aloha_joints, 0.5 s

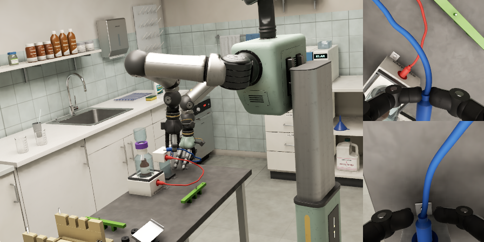R joints 84 14 -126 68 -51 5 52, 603 -135 36, 6 1 -100, -12 99 0, 20, tips 0 -19 129, 23 102 130, 0 18 131, -23 101 130. L joints 103 28 -116 115 -70 -2 127, 470 137 201, 7 5 -100, -68 73 -1, 4, tips 0 14 128, 23 -78 146, 0 -8 130, -23 -78 145. Torso joints 927. Base. Camera -719 1562 792, 60 -76 -24, -80 -60 -11
[1.798, 0.493, -2.030, 2.004, -1.215, -0.042, 2.222, 0.03, 0.000, 0.014, 0.128, 0.023, -0.078, 0.146, 0.000, -0.008, 0.130, -0.023, -0.078, 0.145, 1.473, 0.251, -2.195, 1.192, -0.884, 0.081, 0.906, 0.16, 0.000, -0.019, 0.129, 0.023, 0.102, 0.130, 0.000, 0.018, 0.131, -0.023, 0.101, 0.130, 0.927, 0.000, 0.000, 0.000]

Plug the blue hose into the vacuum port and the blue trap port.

[1.798, 0.491, -2.030, 2.004, -1.214, -0.040, 2.214, 0.00, 0.000, 0.002, 0.122, 0.023, -0.078, 0.146, 0.000, 0.010, 0.119, -0.023, -0.078, 0.145, 1.561, 0.346, -2.149, 1.392, -0.955, 0.032, 0.978, 0.14, 0.000, -0.019, 0.129, 0.023, 0.103, 0.129, 0.000, 0.017, 0.131, -0.023, 0.102, 0.129, 0.927, 0.000, 0.000, 0.000]
